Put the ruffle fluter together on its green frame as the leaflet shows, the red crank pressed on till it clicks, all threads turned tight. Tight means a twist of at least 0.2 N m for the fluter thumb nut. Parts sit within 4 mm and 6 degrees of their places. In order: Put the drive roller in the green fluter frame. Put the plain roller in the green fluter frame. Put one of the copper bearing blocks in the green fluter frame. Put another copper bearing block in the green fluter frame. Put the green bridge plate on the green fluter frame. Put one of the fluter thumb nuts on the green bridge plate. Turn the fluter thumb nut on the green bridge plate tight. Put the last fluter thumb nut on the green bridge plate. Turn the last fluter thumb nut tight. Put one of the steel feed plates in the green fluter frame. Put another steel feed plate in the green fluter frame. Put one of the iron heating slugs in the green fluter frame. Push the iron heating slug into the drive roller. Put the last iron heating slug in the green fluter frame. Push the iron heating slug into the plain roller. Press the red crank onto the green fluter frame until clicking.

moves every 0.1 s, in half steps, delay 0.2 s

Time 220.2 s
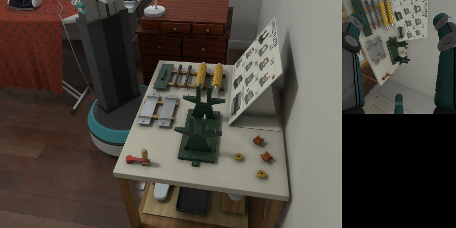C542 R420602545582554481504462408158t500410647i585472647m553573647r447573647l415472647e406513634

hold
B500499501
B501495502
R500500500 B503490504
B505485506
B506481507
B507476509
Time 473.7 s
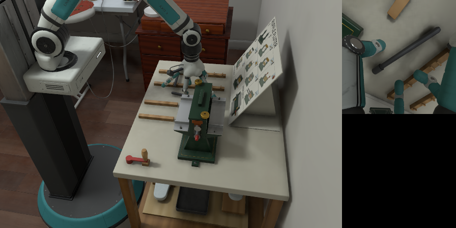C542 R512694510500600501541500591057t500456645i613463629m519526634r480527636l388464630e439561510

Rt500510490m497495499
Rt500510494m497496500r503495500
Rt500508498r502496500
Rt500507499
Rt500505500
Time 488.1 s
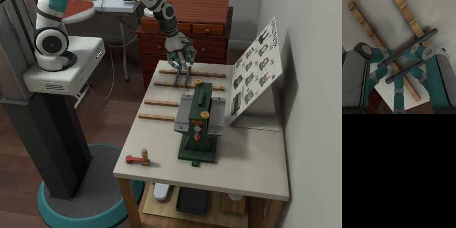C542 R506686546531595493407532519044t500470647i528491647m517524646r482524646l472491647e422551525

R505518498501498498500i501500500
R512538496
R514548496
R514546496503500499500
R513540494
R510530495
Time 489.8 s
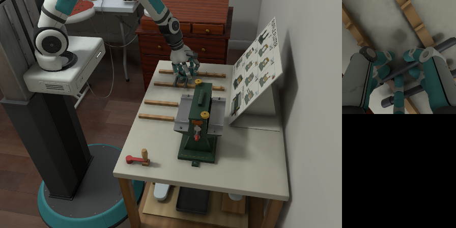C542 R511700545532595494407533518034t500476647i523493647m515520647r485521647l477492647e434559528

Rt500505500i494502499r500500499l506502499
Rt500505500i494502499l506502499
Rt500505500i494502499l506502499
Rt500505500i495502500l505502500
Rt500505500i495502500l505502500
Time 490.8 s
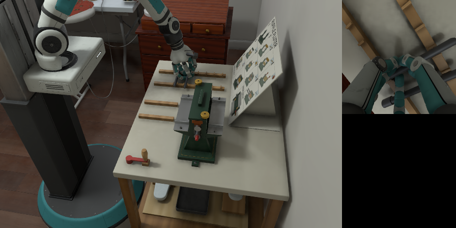C542 R512700545532594494407533518025t500489649i511496649m514521647r486521647l489496649e434559528

hold
Rl506502493
hold
Rt500503498l506501496
Rl505502497
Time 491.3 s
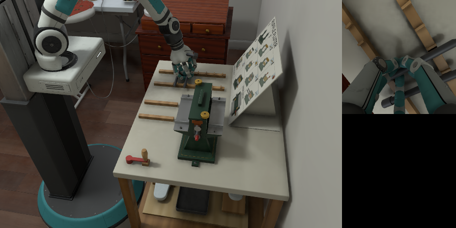C542 R511700545532594494407533518023t500491647i509498648m514521647r487521647l490498647e434559528

Rt500503498i494502497
hold
Rt500503498
Ri495502496
hold
Rt500503498l504502497
hold
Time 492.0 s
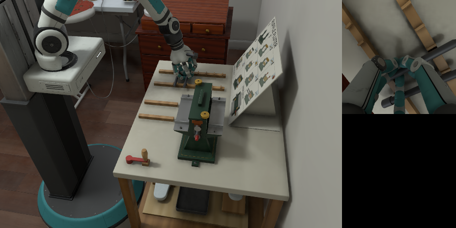C542 R511700545532594494407533518023t500491646i510498647m513521647r487521647l490498647e434559528

Ri495503497
hold
Rl504503497
Rt500502498i496503497
hold
hold
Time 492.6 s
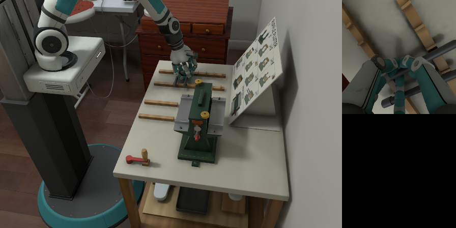C542 R511700545532594494407533518023t500491646i510498647m513521647r487521647l490498647e434559528

Rl503503498
hold
hold
Rt500502499
hold
hold
Ri497503498
hold
hold
hold
hold
Ri497504498l502503498
hold
hold
hold
hold
Rl502504498
hold
hold
Rt500501499
hold
hold
hold
hold
hold
hold
hold
hold
hold
hold
hold
Ri498504498
hold
hold
Rl503503498
hold
hold
hold
hold
hold
hold
hold
hold
hold
hold
hold
hold
hold
hold
hold
hold
hold
hold
hold
hold
hold
Ri497504498
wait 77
R504474489
R511452474501500498500
R526442450502500494500
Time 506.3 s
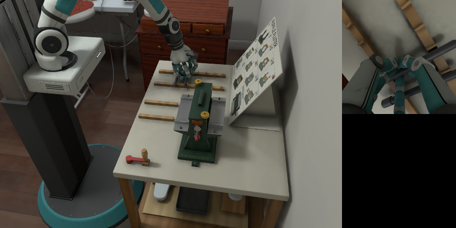C542 R511700545532594494407533518024t500490645i510498647m513521647r487521647l490498646e434559528

R538444427501500492500
R547450413501500490500
R548460406500500489500
R545468408499500491500
R539478414498500493500
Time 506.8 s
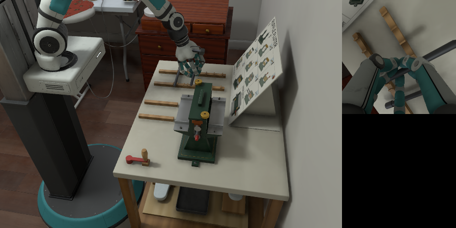C542 R520687530537593495409538518024t500490645i510498647m513521647r487521647l490498646e429554519

R527486423496500494500
R518490436498500495500
R506492451
R497496465499500497500
R496496482
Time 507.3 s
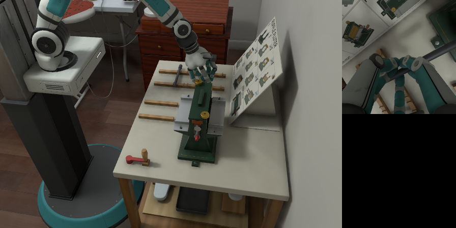C542 R530682506543590494412544517024t500490645i510498647m513521647r487521647l490498646e430554509

hold
hold
R496498499
hold
hold
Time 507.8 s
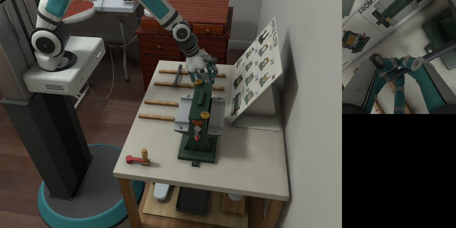C542 R530682503544590494412544517024t500490645i510498647m513521647r487521647l490498646e430554509

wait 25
R498496493
R496496488
R494496487
R496498488
R496498486
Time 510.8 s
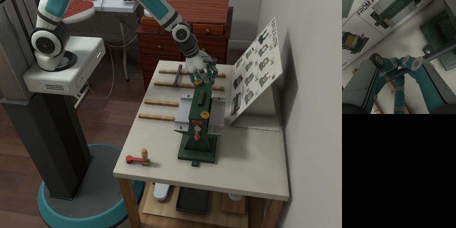C542 R529682502544590494412544517024t500490645i510498647m513521647r487521647l490498646e429554508

R496496482
R493496478
R493496478
R496498486
R498498495
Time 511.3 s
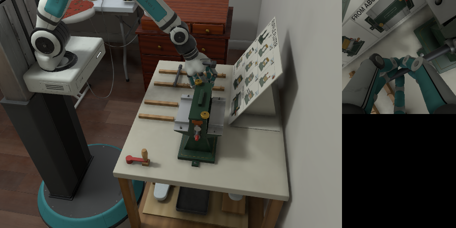C542 R528682497544590494412544517024t500490645i510498647m513521647r487521647l490498646e429553506

hold
hold
hold
hold
hold
hold
hold
hold
Rt500502499
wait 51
R497500490495502502500
R496502482490502503500
R494502481490502503500
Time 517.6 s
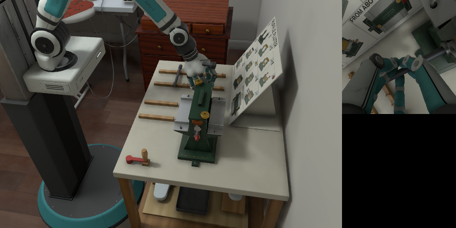C542 R528682496544590493412544517024t500490645i510498647m513521647r487521647l490498646e429554506

R493500483491502501500
R496500488491500501500
R498502495491500501500
Rm498494498
hold
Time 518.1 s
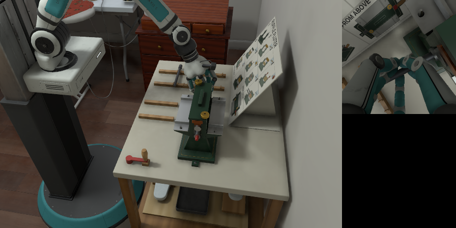C542 R528683492542590485411544514023t500490645i510498647m513521647r487521647l490498646e430554506

hold
hold
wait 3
R498500499496500501500t500501499i498503498l502503498
R497500501493500502500t500495500i504501499m500496498r500497498l497501499
R499500504495500502500t500486501i514498500m502500499r498500499l487498501
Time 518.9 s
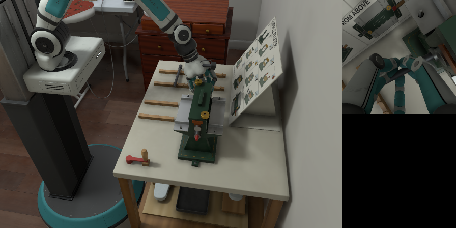C542 R528683492541589483411544513023t500490645i510499647m513521647r487520647l490498646e430554507

R501498504t500481501i519496500m504502500r496503500l482496501
R499498502498500499500i517495501l484495501
Rt500493501i510496501r497502501l491496501
Ri503497500r499501500l497498500
Ri499499500l500499500
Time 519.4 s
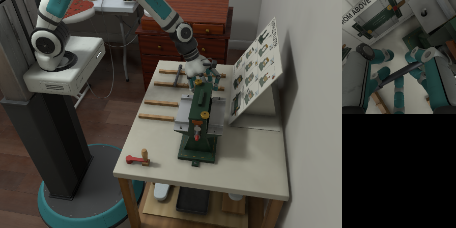C542 R528684493540589479411543512039t500471646i527494647m516522646r484522646l473494647e431555508

Rt500501500l501499500
R496494501i498500500m499499500r501499500l502499500
R490474509t500504500i495501500m497496500r503497500l505501500
R484448522498504499500t500504500i495501500l505501500
R482426538492512499500t500504500i494501500m499498500r503496500l505501500
R488420553485520499500t500505500i494501499m501501500r502496500l506501499
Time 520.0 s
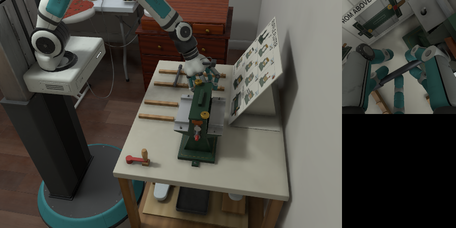C542 R527681494540589479411543512038t500472646i527493647m516522647r485521646l474492647e429554508

R507448566475528500500i494501499r502496500l506501499
R523486574466536499500t500504500i494501500r503496500l505501500
R526526566463538498500t500505500r503496500l504501500
R516556550461534495500i495501500r503496500l504502500
R510570537459530490500t500505500i495502500r503496500l505502500
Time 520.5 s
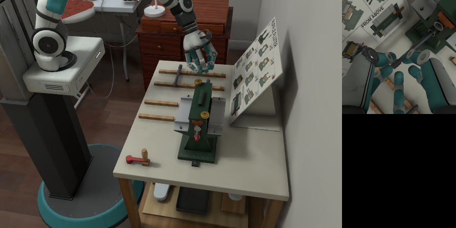C542 R528668510533581451416548524028t500480646i517495647m515521647r489515647l482494647e432557524

R504566531461526484500t500505500i495502500r503496500l505502500
R500556525464520483500t500505500i495502500r503496500l505501500
R498542518470514483500t500505500l504501500
R498528512480508485500t500502499i495501498m497496499r503496498l504501498
R498514506490504492500t500501500i499500499m500499500r501499499l502501499
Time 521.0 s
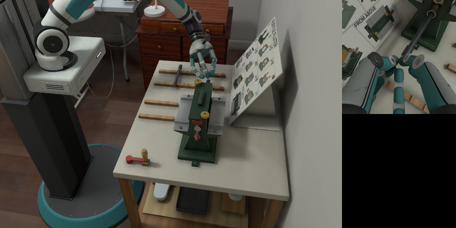C542 R530684519523554419429566523018t500487647i511497647m515521647r493510647l488496647e450580541

Rt500502499m498497500r500498499
R497498497t500502500m498497500r500499500
Rm497496500
R498498495m497496500
R496498482m497496500
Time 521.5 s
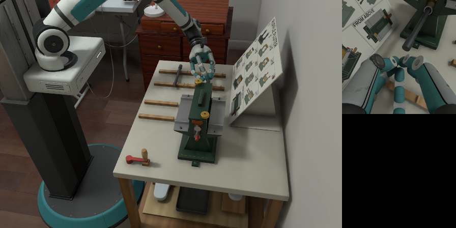C542 R530686520524547415433571520014t500488647i511498647m513518647r494510647l489497647e451584543

R495496466501500498500m497496500
R489494454m497496500
R486492450m497496500
R485492446m497495500
R486492444m497496499
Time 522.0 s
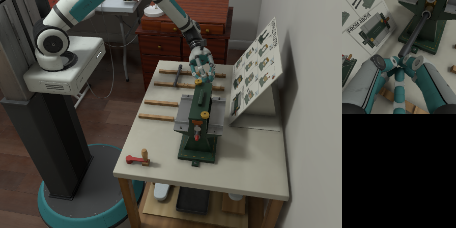C542 R529686514524547415433572520010t500488647i509498646m509513647r494510647l489497647e451581540

R486494442
R488496445
R488496449
R489496454
R490496461
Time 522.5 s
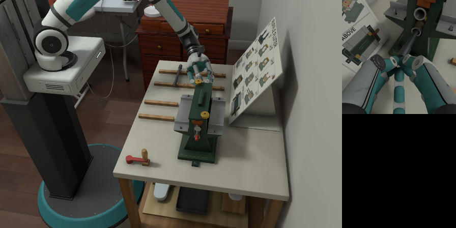C542 R526685499524547415433572521008t500488647i510497647m508511648r494510647l489497647e450576532

R491498465
R494498475
R494498481
hold
Ri501499501
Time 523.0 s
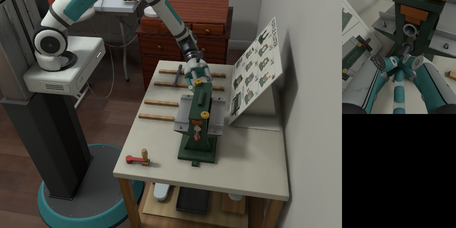C542 R524685489524547415433572520008t500488647i510497647m508511648r494510647l489497647e449574527

hold
R498498495i502499502
R497498503502500501500t500499500i506497502m500499499r499501500l499499500
R497494527508498503500t500495499i510496502m502502498r497504499l495498499
R495486556514494507500t500492499i512496501m504505499r495506499l493497499
R484480583528486512500t500490500i510497500m506508500r494508500l490497500
